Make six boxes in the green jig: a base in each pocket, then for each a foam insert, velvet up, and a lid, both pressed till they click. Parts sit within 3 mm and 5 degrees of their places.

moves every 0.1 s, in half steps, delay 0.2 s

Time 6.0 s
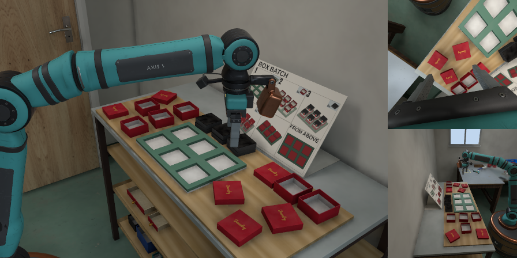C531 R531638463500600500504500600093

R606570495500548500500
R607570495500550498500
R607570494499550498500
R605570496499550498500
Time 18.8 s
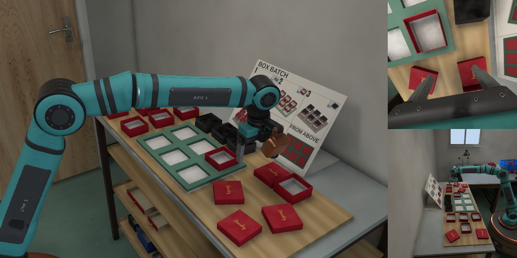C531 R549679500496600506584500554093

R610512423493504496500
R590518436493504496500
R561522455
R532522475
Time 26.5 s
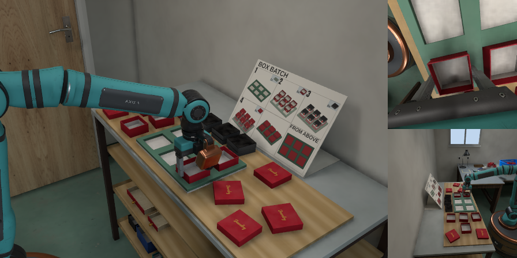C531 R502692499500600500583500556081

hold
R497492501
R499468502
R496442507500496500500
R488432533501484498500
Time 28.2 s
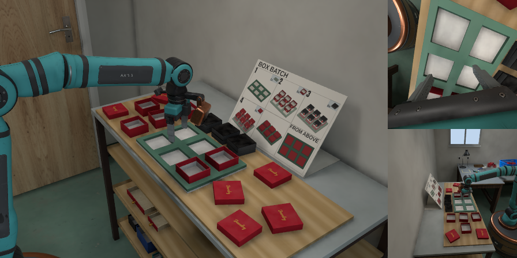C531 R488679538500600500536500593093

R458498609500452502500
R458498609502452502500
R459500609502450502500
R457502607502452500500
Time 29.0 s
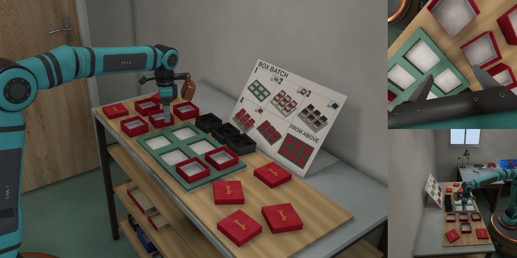C531 R475680574500600499483501598093

R472516569502468501500
R482518540502480501500
R489516519
R496512505
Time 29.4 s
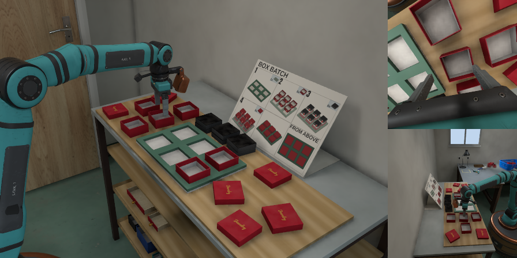C531 R469682589500600500459501591093

hold
hold
hold
hold
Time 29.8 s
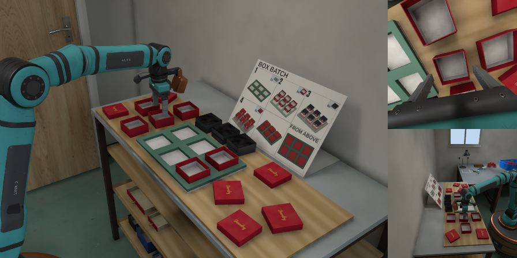C531 R468685592500600500455500589093

hold
hold
hold
R500496496
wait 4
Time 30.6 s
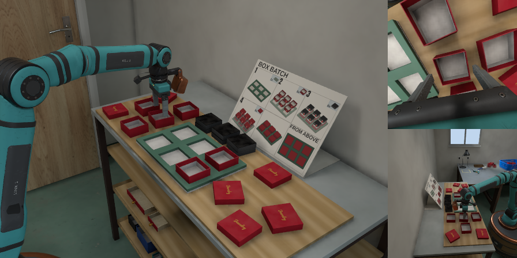C531 R468685592500600500456500590093

R498504499500498500500
R499514502500496500500
R499530502
R499542502
R498542499
R499534497
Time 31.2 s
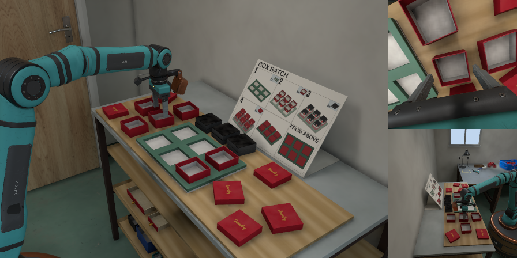C531 R468687592500600500454500589093

hold
R499506497
hold
hold
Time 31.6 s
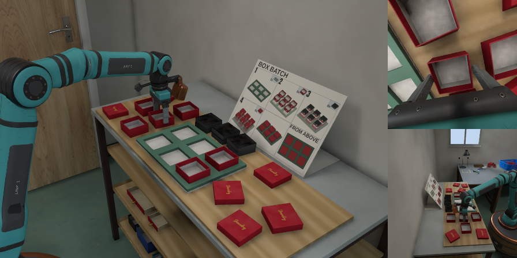C531 R468693592500600500454500589093

hold
R499496497500500500486
hold
hold
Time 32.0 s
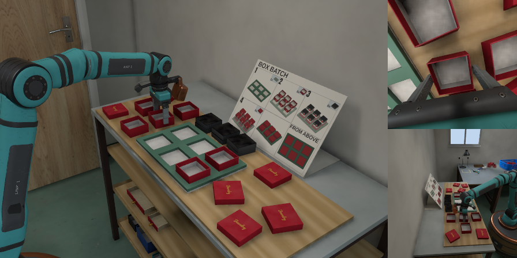C531 R468694592500600500454500589091

hold
R499492497
R499468497
R500436496
R511410483500498500500
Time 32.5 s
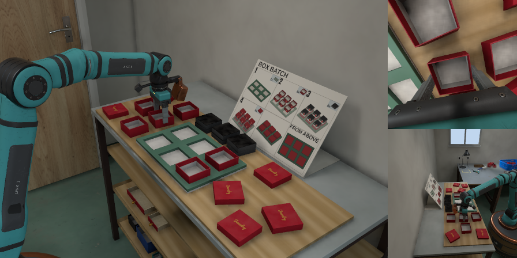C531 R468693592500600500454500589081

R526402464
R548420437500496500500
R568444414500494500500
R581464398500492500500
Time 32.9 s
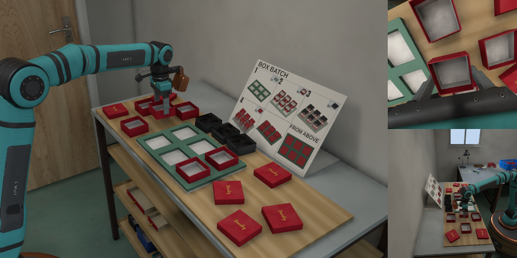C531 R470680589500600500453500588081

R586478392500492500500
R586486390500494500500
R587492389498494499500
R586494388498494499500
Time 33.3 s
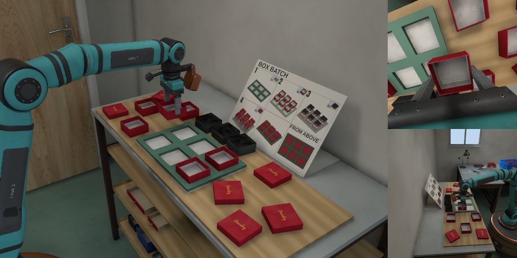C531 R481675576500600500450500587081

R588498387498492499500
R586502389501492498500
R585506390501492498500
R572514406
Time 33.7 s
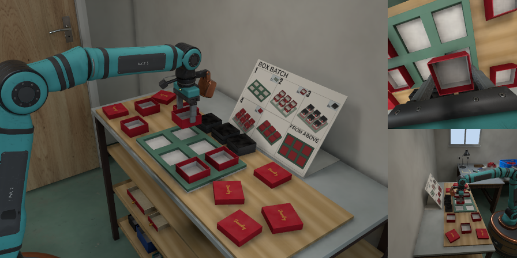C531 R495674558500600500447500585081

R555518426498496499500
R534522456
R517520478
R504514493
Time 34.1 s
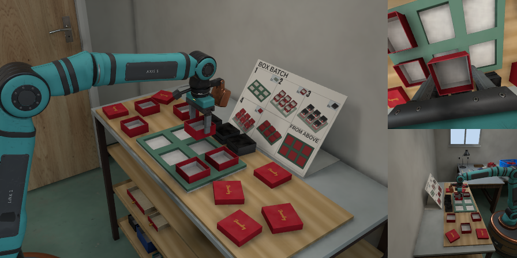C531 R508677542500600500444500583081

R499506497
hold
hold
R497514498
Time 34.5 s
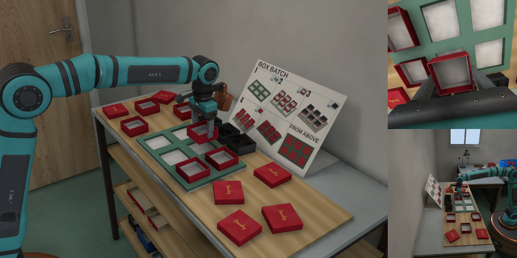C531 R510679540500600500444500583081

R497532498
R497548498
R499552497
R499546497
R499536497
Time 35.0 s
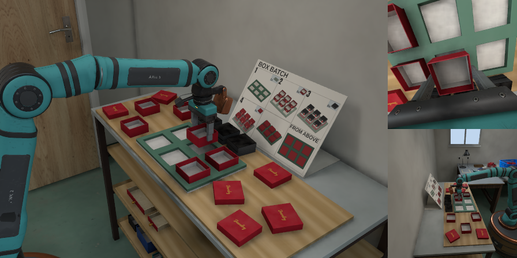C531 R510683540500600500444500583081

R497528498
R497520498
R498512499
hold
